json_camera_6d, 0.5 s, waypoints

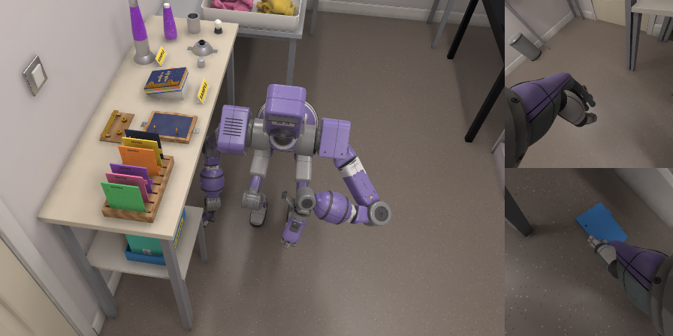R -198 314 2300, 45 61 65, -88 21 42, 29, tips 56 104 74, 27 144 97, 4 152 103, -18 145 98. L 139 281 1761, -2 46 89, 37 -82 43, 13, tips 15 -33 125, 24 -61 126, 6 -60 125, -10 -40 66. Base. Camera 2012, 2 -64 -77
{"right": {"position": [-0.198, 0.314, 2.300], "rotation": [-0.118, 0.768, -0.629, -0.884, 0.207, 0.419], "gripper": 0.029, "thumb": [0.056, 0.104, 0.074], "index": [0.027, 0.144, 0.097], "middle": [0.004, 0.152, 0.103], "ring": [-0.018, 0.145, 0.098]}, "left": {"position": [0.139, 0.281, 1.761], "rotation": [-0.929, -0.339, 0.152, 0.371, -0.824, 0.429], "gripper": 0.013, "thumb": [0.015, -0.033, 0.125], "index": [0.024, -0.061, 0.126], "middle": [0.006, -0.060, 0.125], "ring": [-0.010, -0.040, 0.066]}, "base": [0.000, 0.000, 0.000]}

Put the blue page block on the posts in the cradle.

{"right": {"position": [-0.151, 0.310, 2.299], "rotation": [-0.130, 0.769, -0.626, -0.855, 0.233, 0.464], "gripper": 0.028, "thumb": [0.056, 0.104, 0.074], "index": [0.027, 0.144, 0.096], "middle": [0.004, 0.152, 0.105], "ring": [-0.018, 0.145, 0.098]}, "left": {"position": [0.139, 0.281, 1.761], "rotation": [-0.929, -0.339, 0.152, 0.371, -0.824, 0.429], "gripper": 0.013, "thumb": [0.015, -0.033, 0.125], "index": [0.024, -0.061, 0.126], "middle": [0.006, -0.060, 0.125], "ring": [-0.010, -0.040, 0.067]}, "base": [0.000, 0.000, 0.000]}
